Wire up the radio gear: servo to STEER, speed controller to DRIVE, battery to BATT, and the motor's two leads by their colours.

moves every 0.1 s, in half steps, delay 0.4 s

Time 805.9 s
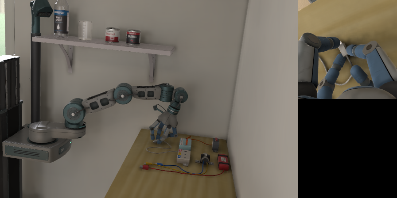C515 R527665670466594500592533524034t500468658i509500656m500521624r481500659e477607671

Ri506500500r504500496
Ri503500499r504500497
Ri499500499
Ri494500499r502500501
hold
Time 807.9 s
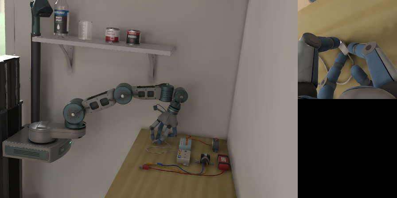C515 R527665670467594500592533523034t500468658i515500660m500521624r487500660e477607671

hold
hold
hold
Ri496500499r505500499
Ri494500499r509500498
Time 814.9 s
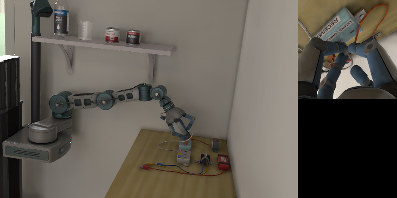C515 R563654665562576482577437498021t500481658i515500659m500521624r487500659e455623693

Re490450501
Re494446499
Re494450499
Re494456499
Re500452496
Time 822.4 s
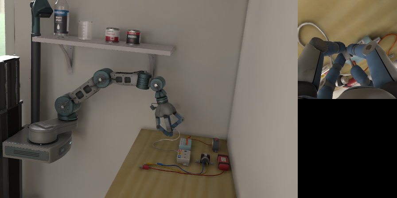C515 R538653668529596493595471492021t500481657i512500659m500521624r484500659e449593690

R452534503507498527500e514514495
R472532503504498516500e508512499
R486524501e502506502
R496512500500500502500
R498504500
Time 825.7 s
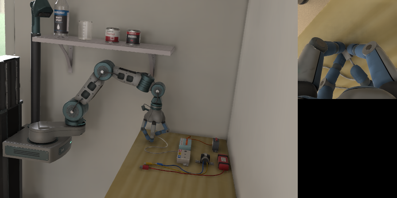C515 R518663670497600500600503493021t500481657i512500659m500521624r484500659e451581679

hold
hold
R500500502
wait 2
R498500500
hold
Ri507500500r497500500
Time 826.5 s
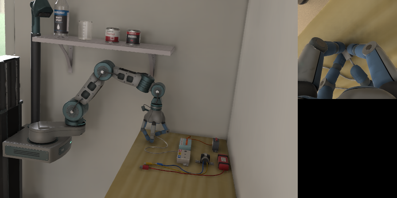C515 R518664670497600500600503493021t500481657i512500659m500521624r484500659e451581679

Ri508500500r495500500
Ri508500500r493500500
Ri506500500r497500500
Ri502500499r500500499
Rt500499500i499500499
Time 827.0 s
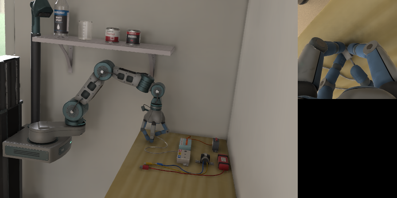C515 R518664670497600500600503493021t500481657i517500659m500521624r483500659e451581679

Rr501500499
Rr500500499
hold
hold
Rt500487500
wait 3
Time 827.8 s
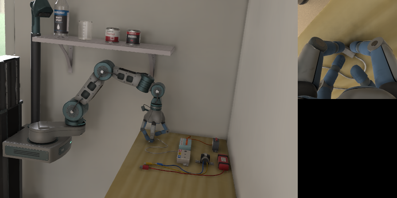C515 R518664670497600500600503493022t500480657i520500658m500521624r480500658e451581679

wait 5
R500498500
R502496500500498502500
R506492501503488506500
R510492501503474512500
R512498501504468516500
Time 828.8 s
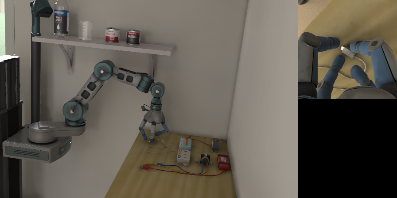C515 R518664670497600500600503493035t500467657i520500658m500521624r480500658e451581679

R513504505504468518500
R512508503502468518500
R510508501502470516500
R506508501503480508500
R502506502
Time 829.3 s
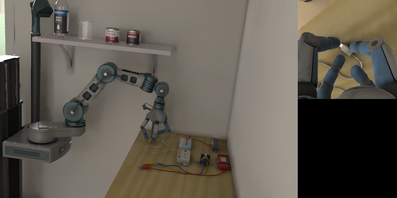C515 R520663670487599501599512511035t500467657i520500658m500521624r480500658e459586677

R500502502
hold
hold
hold
R502500500499496506500
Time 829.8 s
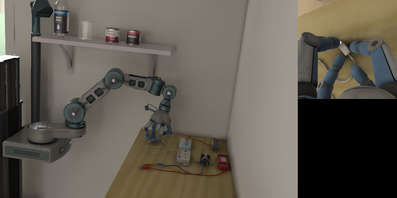C515 R522664671479598499594520529035t500467657i520500658m500521624r480500658e464590676

R506500503499494512500e526528457
R504502502499492514500
R498500496498490516500
R499498494498490516500
R504502498499494512500
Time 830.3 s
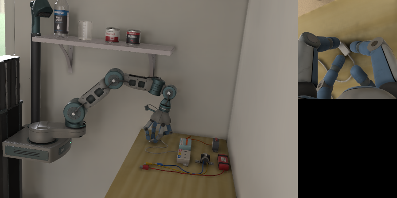C515 R522664671476597498592523530035t500467657i520500658m500521624r480500658e467592672

R500500504
hold
R500500500
R500502498i496500500r504500500
R500500498
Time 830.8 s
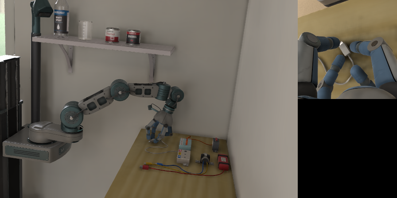C515 R522665671465594494587535536035t500467657i520500658m500521624r480500658e473602665

hold
hold
hold
hold
hold
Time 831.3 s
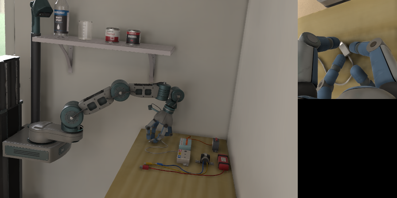C515 R522665671465594495587535536035t500467657i517500658m500521624r483500658e473602665

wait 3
Ri497500500r503500500
hold
hold
Ri496500499r504500499
Ri494500497r505500498
Ri493500496r506500497
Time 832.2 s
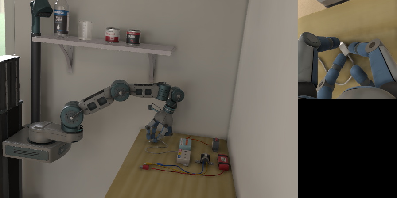C515 R522665671465594495587535536035t500467657i516500658m500521624r485500658e473602665

Ri492500495r507500496
Ri492500495r508500495
Ri491500496r509500495
hold
hold
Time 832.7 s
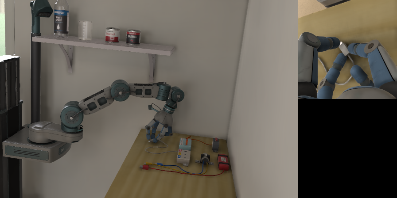C515 R522665671465594495587535536035t500467657i514500658m500521624r485500658e473602665

Ri496500500r505500500
Ri493500500r508500499
Ri492500499r508500499
Ri489500497r511500497
Ri487500494r513500495
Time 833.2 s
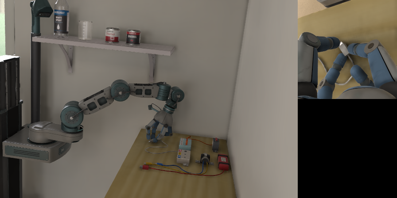C515 R522665671465594495587535536035t500467657i514500658m500521624r485500658e473602665

Rr514500492
hold
hold
hold
R500496500499502494500
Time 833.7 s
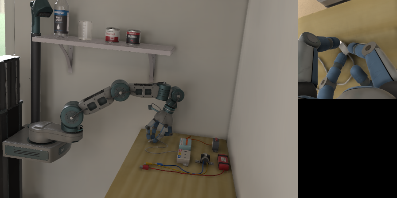C515 R522664671465594495587535536035t500467657i514500660m500521624r486500660e473602665

R502490500499508488500
R504480498500514480500
R508476497501518472500e449428509
R510474495501522468500e441422514
R512476499501522466500e442438506
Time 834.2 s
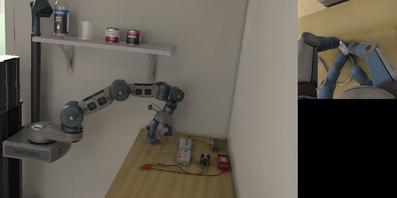C515 R522664671467594495588532535035t500467657i514500660m500521624r486500659e471600664

R518482496501522466500e447456493
R520482496501522468500e451464493
R520484498501522468500
R522486496501522468500
R521488494501520470500
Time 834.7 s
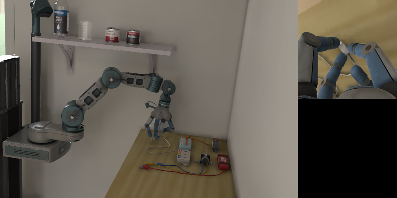C515 R525659670493600499598507518035t500467657i514500660m500521624r486500659e457584665

R522488496501516474500
R518492498500510484500
R512494499
hold
hold
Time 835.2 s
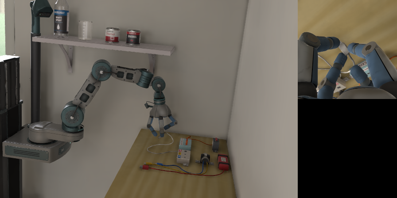C515 R532655669521598499598479498035t500467657i514500660m500521624r486500659e447577664

R500500500
hold
Rt500509500i499500497r503500497
Rt500514501i501500498r504500496
Rt500515500i501500498r505500496
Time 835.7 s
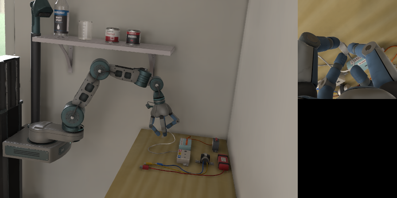C515 R534654669526597498597474495035t500467657i514500660m500521624r486500659e447577664

Ri496500496r508500495
Ri490500494r509500496
Ri487500494r509500497
Rt500502500r510500497
hold
hold
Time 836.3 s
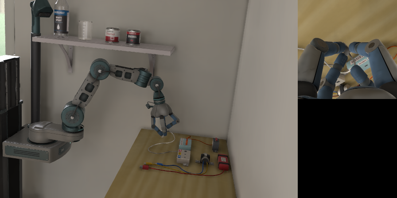C515 R534654669525597498597474496019t500483658i517500658m500521624r488500657e447577664

hold
Rt500496500m500493502r503500498
Rt500494500r504500496
Rm500494503
Rt500499500m500499504r509500495
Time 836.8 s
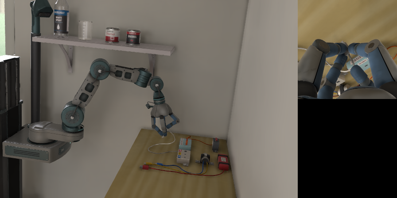C515 R534654669525597498597474496017t500485658i515500658m500521624r487500659e447577664

Rt500502500m500501505r513500493
Rt500503500m500502506r516500493
Rm500502506r514500494
hold
hold
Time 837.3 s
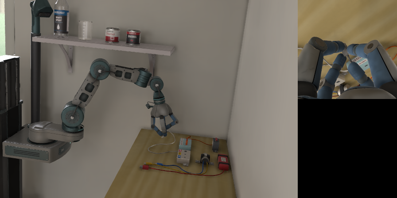C515 R534654669525597498597474496016t500480658i513500657m500515629r484500658e447577664

Rm500494502r505500499
Rm500504506r507500498
Rm500506506r510500496
Rm500509507r514500493
Rm500507506r517500491
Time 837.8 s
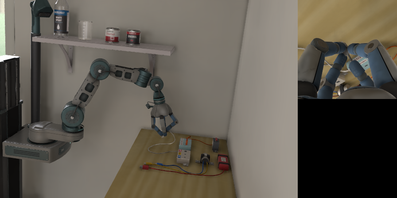C515 R534654669525597498597474496016t500482658i514500658m500517635r486500658e447577664

Rm500506505r518500491
Rm500505505r518500490
hold
hold
hold
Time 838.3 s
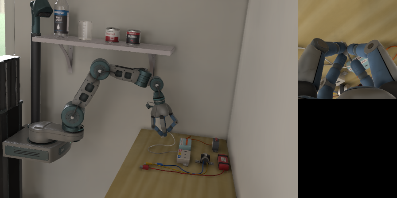C515 R534654669525597498597474496022t500482658i514500658m500524644r486500659e447577664

Rm500496503r501500499
Rm500508505
Rm500510505r503500498
Rt500501500m500512505r507500496
Rm500509504r512500494
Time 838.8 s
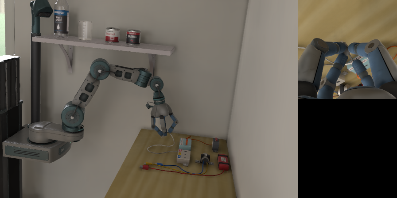C515 R534654669525597498597474496026t500482658i516500658m500527648r488500658e447577664

Rm500507504r516500492
Rr517500491
hold
hold
hold
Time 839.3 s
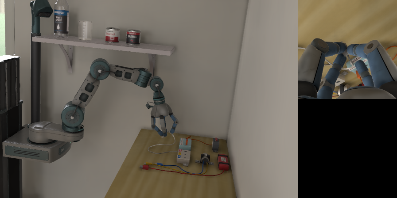C515 R534654669525597498597474496037t500483658i513500657m500539656r484500659e447577664

Rt500499500m500489500r502500500
Rm500492502r504500500
Rm500492502r506500499
Rm500492502r511500496
Rm500491501r515500493
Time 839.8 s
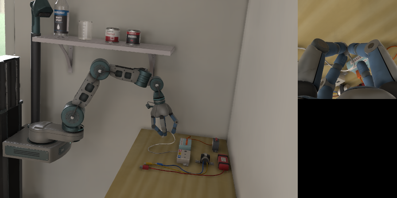C515 R534654669525597498597474496040t500483658i515500658m500542658r487500658e447577664

Rm500489499r516500492
Rm500488498
hold
hold
hold
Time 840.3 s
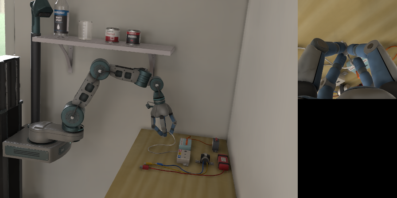C515 R534654669525597498597474496027t500482658i513500657m500528660r485500660e447577664

hold
Rm500495499
hold
hold
hold
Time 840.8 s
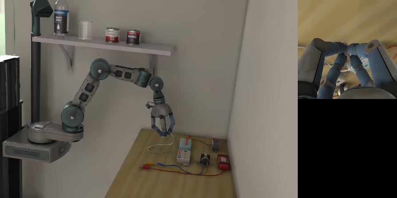C515 R534654669525597498597474496018t500482658i514500658m500519658r486500659e447577664

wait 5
R508490497497502494500
R518482496495502486500
R538476494492502477500
R557478490489504469500
R569484487486506463500
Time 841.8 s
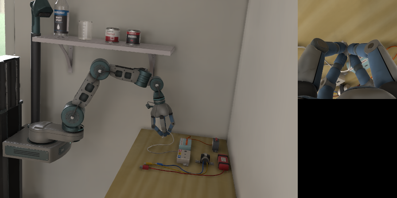C515 R534654669526597498596474495015t500482658i514500658m500517658r486500659e446577664

R571494487486504463500
R571506487486504463500
R569516487486504465500
R553520491490504477500
R534518495
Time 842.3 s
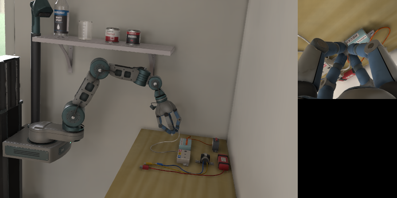C515 R548649667549587489587451496015t500482658i514500658m500516658r486500659e447577667

R518512496500500496500
R506508499
R500506500
hold
hold
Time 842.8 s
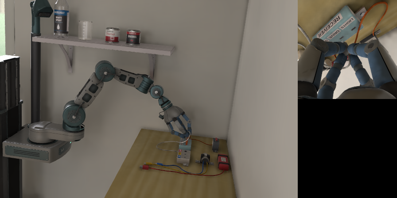C515 R562652664564575481576435498015t500482658i514500658m500516658r486500659e453581670

hold
R500502500500500504500
R500506500499500506500
R502508500
R500506500
R500506498
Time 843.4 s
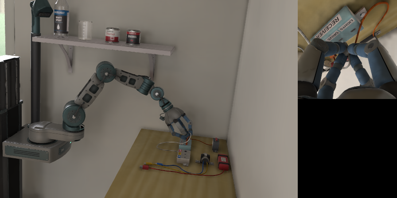C515 R562653664564574481575434498015t500482658i514500658m500516658r486500659e453581670

R500506500
R500506500
hold
hold
Rm500495499
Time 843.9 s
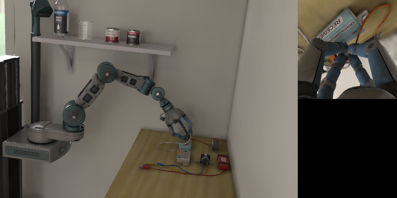C515 R562655664563576481577436498015t500482658i514500658m500516658r486500659e454582670

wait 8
R500508498
R500512498
R500516500
R500518500
R500520500
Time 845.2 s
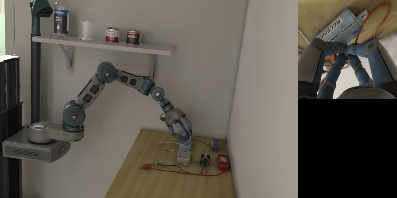C515 R562655664563575481577436498014t500482658i514500658m500515659r486500659e454582670

R498522498
hold
R498520500
hold
hold
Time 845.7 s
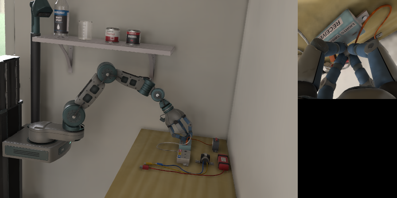C515 R563656664564575481576435498014t500482658i514500657m500515659r486500659e455582670

R498516498
R498512498
R498508498
R500506498
hold
